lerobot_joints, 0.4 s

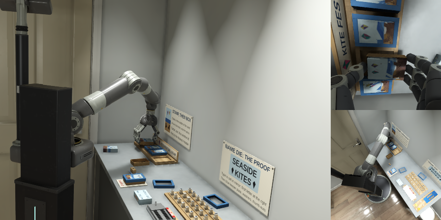R joints 35 57 38 68 -53 82 -153, 708 -152 72, -7 8 -99, -66 74 10, 92, tips 0 -58 176, 30 57 178, 0 57 178, -30 57 178. Torso joints 772. Base. Camera -1189 -888 658, 94 30 -18, 32 -94 7
{"j1.pos": 35.0, "j2.pos": 57.2, "j3.pos": 38.0, "j4.pos": 68.3, "j5.pos": -53.0, "j6.pos": 81.7, "j7.pos": -153.2, "grip.pos": 60, "thumb_x.pos": 0.0, "thumb_y.pos": -57.9, "thumb_z.pos": 176.0, "index_x.pos": 30.3, "index_y.pos": 57.3, "index_z.pos": 178.1, "middle_x.pos": 0.0, "middle_y.pos": 57.5, "middle_z.pos": 178.4, "ring_x.pos": -30.3, "ring_y.pos": 57.1, "ring_z.pos": 178.2, "t1.pos": 772.4, "forward.pos": 0.0, "left.pos": 0.0, "turn_left.pos": 0.0}

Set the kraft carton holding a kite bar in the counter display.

{"j1.pos": 34.9, "j2.pos": 58.5, "j3.pos": 37.7, "j4.pos": 68.5, "j5.pos": -53.1, "j6.pos": 80.0, "j7.pos": -152.4, "grip.pos": 51, "thumb_x.pos": 0.0, "thumb_y.pos": -51.1, "thumb_z.pos": 176.0, "index_x.pos": 30.3, "index_y.pos": 53.3, "index_z.pos": 178.2, "middle_x.pos": 0.0, "middle_y.pos": 54.8, "middle_z.pos": 178.5, "ring_x.pos": -30.3, "ring_y.pos": 53.7, "ring_z.pos": 178.3, "t1.pos": 772.5, "forward.pos": 0.1, "left.pos": 0.0, "turn_left.pos": 0.0}
